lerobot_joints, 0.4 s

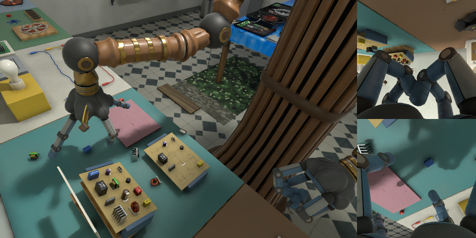R joints -16 24 17 73 -12 -93 67, 711 -219 118, 8 -9 -99, 37 -92 11, 103, tips 0 -68 179, 146 0 157, 0 54 179, -146 0 158. L joints -32 -49 22 122 29 -27 -61, 395 273 135, 73 -26 -63, -18 82 -54, 0, tips 0 4 98, 6 -4 111, 1 -13 127, -9 4 121. Torso joints 614. Base. Camera 753 308 652, -42 -57 -70, -84 54 6
{"right_j1.pos": -15.7, "right_j2.pos": 24.4, "right_j3.pos": 17.2, "right_j4.pos": 72.7, "right_j5.pos": -12.3, "right_j6.pos": -92.6, "right_j7.pos": 67.0, "right_grip.pos": 52, "right_thumb_x.pos": 0.0, "right_thumb_y.pos": -68.5, "right_thumb_z.pos": 179.2, "right_index_x.pos": 146.0, "right_index_y.pos": 0.1, "right_index_z.pos": 157.4, "right_middle_x.pos": -0.4, "right_middle_y.pos": 53.7, "right_middle_z.pos": 179.0, "right_ring_x.pos": -145.9, "right_ring_y.pos": 0.1, "right_ring_z.pos": 157.7, "left_j1.pos": -32.1, "left_j2.pos": -48.7, "left_j3.pos": 22.2, "left_j4.pos": 121.7, "left_j5.pos": 29.2, "left_j6.pos": -26.7, "left_j7.pos": -60.5, "left_grip.pos": 0, "left_thumb_x.pos": 0.0, "left_thumb_y.pos": 3.5, "left_thumb_z.pos": 97.7, "left_index_x.pos": 5.9, "left_index_y.pos": -4.2, "left_index_z.pos": 110.9, "left_middle_x.pos": 0.6, "left_middle_y.pos": -12.6, "left_middle_z.pos": 126.8, "left_ring_x.pos": -9.1, "left_ring_y.pos": 3.7, "left_ring_z.pos": 121.0, "t1.pos": 614.0, "forward.pos": 0.0, "left.pos": 0.0, "turn_left.pos": 0.0}

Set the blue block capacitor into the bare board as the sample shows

{"right_j1.pos": -12.4, "right_j2.pos": 30.3, "right_j3.pos": 19.2, "right_j4.pos": 58.2, "right_j5.pos": -15.0, "right_j6.pos": -82.3, "right_j7.pos": 75.3, "right_grip.pos": 33, "right_thumb_x.pos": 0.0, "right_thumb_y.pos": -47.0, "right_thumb_z.pos": 179.2, "right_index_x.pos": 146.0, "right_index_y.pos": 0.1, "right_index_z.pos": 157.3, "right_middle_x.pos": -0.4, "right_middle_y.pos": 33.5, "right_middle_z.pos": 179.1, "right_ring_x.pos": -146.1, "right_ring_y.pos": 0.1, "right_ring_z.pos": 157.6, "left_j1.pos": -32.2, "left_j2.pos": -48.8, "left_j3.pos": 22.2, "left_j4.pos": 121.7, "left_j5.pos": 29.2, "left_j6.pos": -26.5, "left_j7.pos": -60.5, "left_grip.pos": 0, "left_thumb_x.pos": 0.0, "left_thumb_y.pos": 9.0, "left_thumb_z.pos": 163.1, "left_index_x.pos": 7.9, "left_index_y.pos": -1.2, "left_index_z.pos": 25.8, "left_middle_x.pos": 0.6, "left_middle_y.pos": -11.6, "left_middle_z.pos": 26.8, "left_ring_x.pos": -10.1, "left_ring_y.pos": -2.3, "left_ring_z.pos": 23.9, "t1.pos": 613.9, "forward.pos": 0.0, "left.pos": 0.1, "turn_left.pos": 0.0}
